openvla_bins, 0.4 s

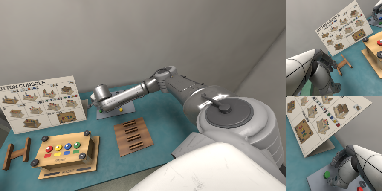R -302 76 820, 0 68 73, -70 -53 49, 34, tips 14 25 135, 26 74 136, 7 77 135, -11 43 71. L -631 300 434, 0 68 73, 39 67 -63, 44, tips 14 -20 134, 25 -80 135, 6 -81 135, -10 -43 71. Base. Head -38 47. Camera 1516, 0 -68 -73

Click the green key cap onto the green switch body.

127 144 145 128 127 129 44 129 133 128 128 121 128 128 123 128 128 128 128 128 128 128 128 128 128 108 128 128 128 128 128 128 128 128 128 128 128 128 128 128 128 128 128
